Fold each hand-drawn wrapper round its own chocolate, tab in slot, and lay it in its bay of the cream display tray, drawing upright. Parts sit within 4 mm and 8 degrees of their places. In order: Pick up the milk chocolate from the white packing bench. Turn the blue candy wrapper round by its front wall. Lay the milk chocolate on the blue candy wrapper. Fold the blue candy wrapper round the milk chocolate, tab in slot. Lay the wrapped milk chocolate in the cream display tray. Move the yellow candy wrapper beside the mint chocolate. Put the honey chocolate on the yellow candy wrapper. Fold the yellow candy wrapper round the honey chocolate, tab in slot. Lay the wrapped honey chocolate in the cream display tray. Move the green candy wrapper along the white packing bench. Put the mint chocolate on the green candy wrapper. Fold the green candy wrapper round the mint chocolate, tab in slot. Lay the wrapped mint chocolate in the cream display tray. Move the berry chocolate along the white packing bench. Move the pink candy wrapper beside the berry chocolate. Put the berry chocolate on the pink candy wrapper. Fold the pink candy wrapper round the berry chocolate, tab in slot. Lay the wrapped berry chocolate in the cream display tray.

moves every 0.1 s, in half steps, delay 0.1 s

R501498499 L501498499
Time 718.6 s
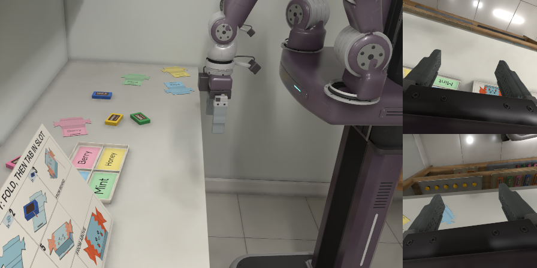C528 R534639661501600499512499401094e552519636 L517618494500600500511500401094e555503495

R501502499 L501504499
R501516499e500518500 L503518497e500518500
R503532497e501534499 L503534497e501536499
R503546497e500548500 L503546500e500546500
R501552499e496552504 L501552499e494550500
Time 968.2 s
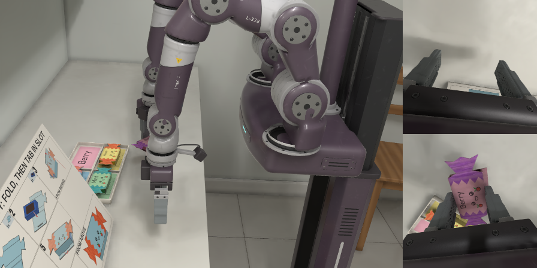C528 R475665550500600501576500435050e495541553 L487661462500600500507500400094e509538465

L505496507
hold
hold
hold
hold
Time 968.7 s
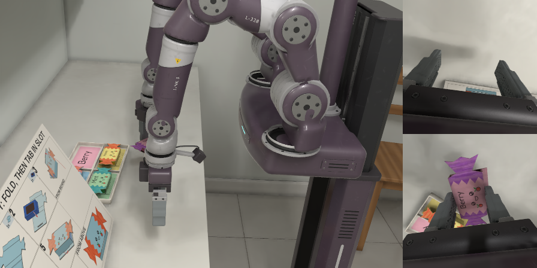C528 R474665547500600500576500435050e494541550 L487661460500600500507500400094e508538461

hold
hold
R483496504500488500500
R459496503500476500500
R425494504500458500500
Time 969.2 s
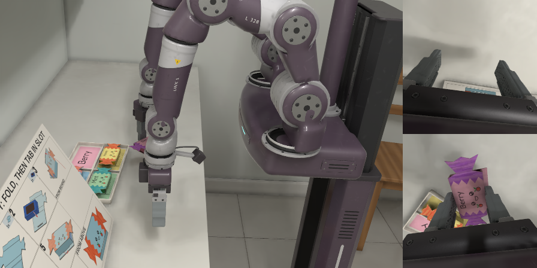C528 R472664547500600500580500440050e494541550 L487661459500600500507500400094e508538461

R400492505500444500500
R388490506501438501500
R393492507501438501500
R415492506500450503500
R442494504500466503500
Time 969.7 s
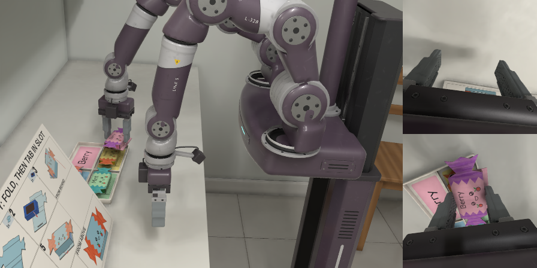C528 R446663549501600500599499485050e488549552 L486661459500600500507500400094e508538461

R470496500500484503500
hold
hold
R501496501
R500498500
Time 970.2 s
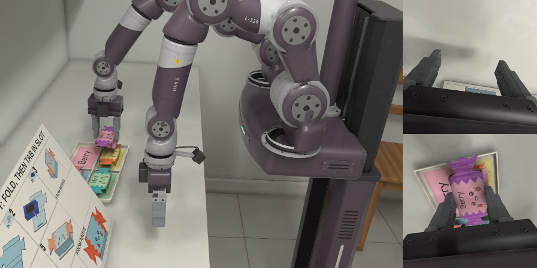C528 R440663549500600500600500496050e486553553 L486661459500600500507500400094e508538461

R491502498
R481506494500498500500
R466512487
R453518484
R446520482
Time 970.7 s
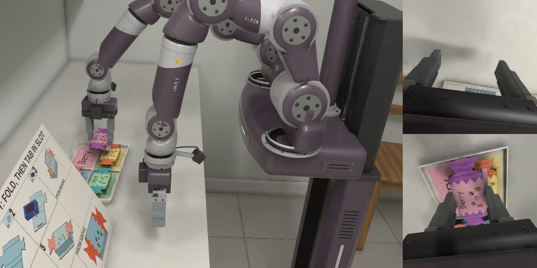C528 R435665547500600500600500497050e484557552 L486661459500600500507500400094e508538461

R446520482499498501500
R460526485
R476528491
R490528496
R497524500
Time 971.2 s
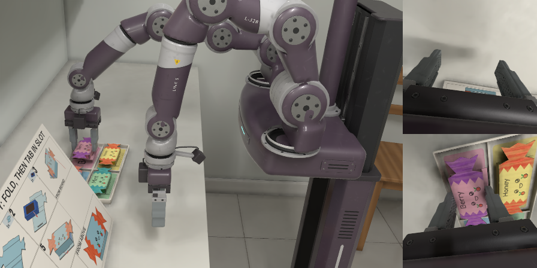C528 R424672544501600500600499498050e480572550 L486661459500600500507500400094e508538461

R500516500
R501508501501500501509
R503502500
hold
hold
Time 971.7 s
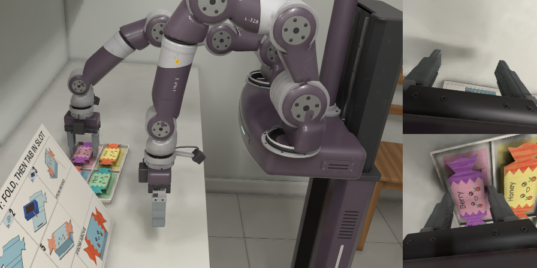C528 R424675544500600500600500498059e479576550 L486661459500600500507500400094e508538461

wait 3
R501490501
R501478501
R501464501
R503454500
R503458500
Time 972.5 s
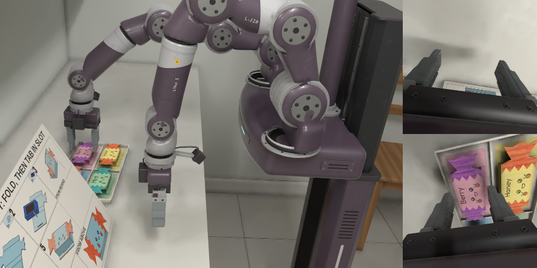C528 R424670544500600500600500498059e479573550 L486661459500600500507500400094e508538461

R503470500
R501484501
hold
hold
hold
R520496502500500500503
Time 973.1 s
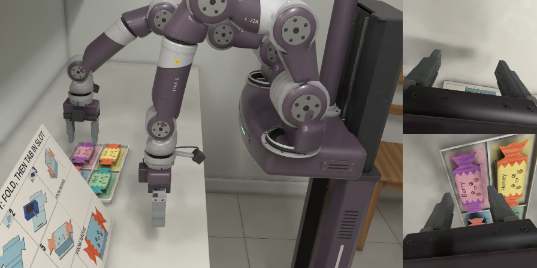C528 R424665544500600500600500498059e480568550 L486661459500600500507500400094e508538461

R543492504500500500510
R571486508
R595480512500500500507
R608478515
R611480515499498499508
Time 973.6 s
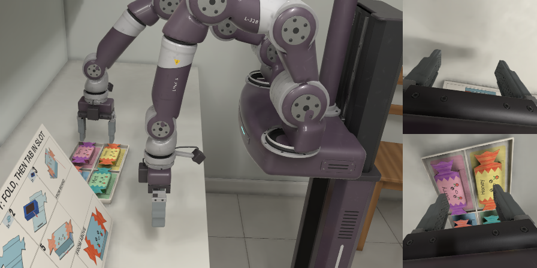C528 R437663545499600500600501498076e485555550 L486661459500600500507500400094e508538461

R611480515
R612480514500500497507
R612480514
R607482514500500497503
R584486512
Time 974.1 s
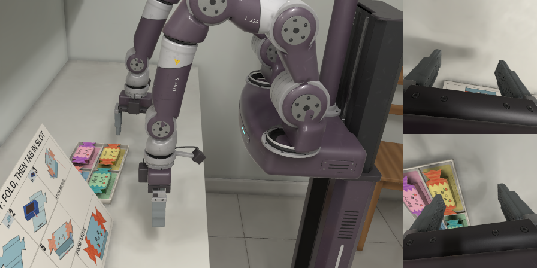C528 R465658549499600500600501498091e496538552 L486661459500600500507500400094e508538461

R558490508
R530494503
hold
hold
R501500501
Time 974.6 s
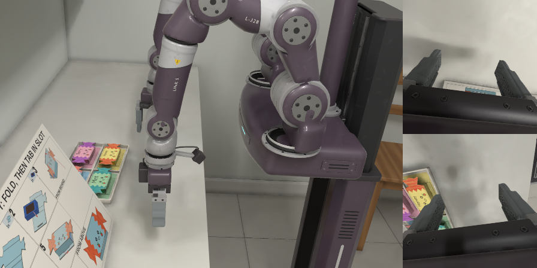C528 R478656550500600500600500498094e501533553 L486661459500600500507500400094e508538461

hold
hold
hold
hold
hold
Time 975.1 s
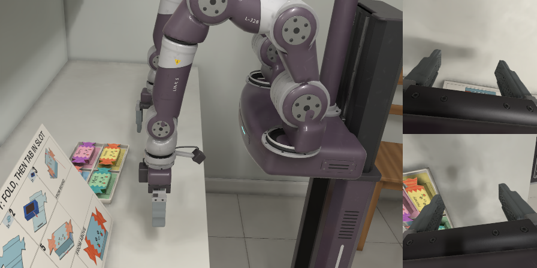C528 R478656550500600500600500498094e501533553 L486661459500600500507500400094e508538461

hold
hold
hold
hold
hold
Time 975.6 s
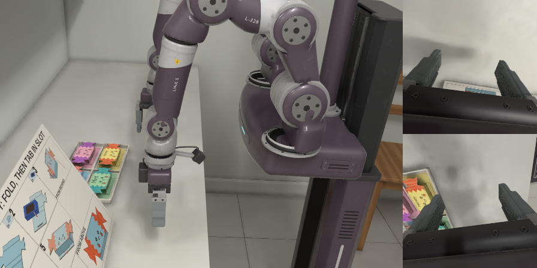C528 R478656550500600500600500498094e501533553 L486661459500600500507500400094e508538461

done
